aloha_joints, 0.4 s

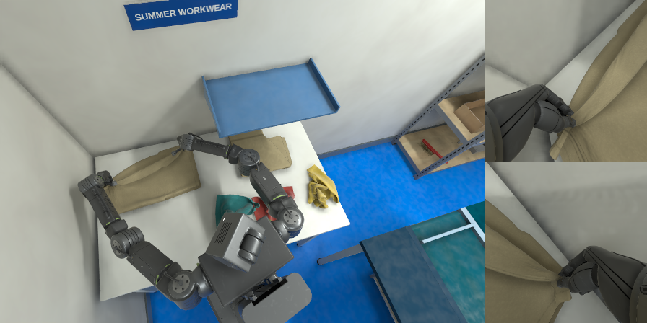R joints 82 9 -87 51 55 -62 53, 707 -46 51, -2 1 -100, 100 -5 -2, 0, tips 13 35 105, 18 47 107, 5 47 106, -11 39 102, -23 39 92. L joints 67 27 -30 38 49 -68 -20, 708 343 44, -8 2 -100, -96 25 8, 0, tips 13 -33 105, 18 -45 106, 4 -44 106, -11 -39 103, -24 -40 92. Torso joints 635. Base. Camera -6 106 1214, 37 -29 -88, -53 -85 6
[1.168, 0.463, -0.524, 0.659, 0.860, -1.192, -0.357, 0.00, 0.013, -0.033, 0.105, 0.018, -0.045, 0.106, 0.004, -0.044, 0.106, -0.011, -0.039, 0.103, -0.024, -0.040, 0.092, 1.428, 0.158, -1.513, 0.896, 0.952, -1.082, 0.930, 0.00, 0.013, 0.035, 0.105, 0.018, 0.047, 0.107, 0.005, 0.047, 0.106, -0.011, 0.039, 0.102, -0.023, 0.039, 0.092, 0.635, 0.000, 0.000, 0.000]

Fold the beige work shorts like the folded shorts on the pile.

[1.261, 0.392, -0.535, 0.439, 0.857, -1.139, -0.451, 0.00, 0.020, -0.079, 0.072, 0.015, -0.017, 0.090, 0.004, -0.029, 0.097, -0.011, -0.038, 0.102, -0.023, -0.040, 0.092, 1.421, 0.050, -1.492, 0.661, 1.005, -1.073, 0.829, 0.00, 0.021, 0.080, 0.071, 0.015, 0.017, 0.090, 0.004, 0.032, 0.097, -0.010, 0.039, 0.103, -0.023, 0.039, 0.092, 0.635, 0.000, 0.000, 0.000]
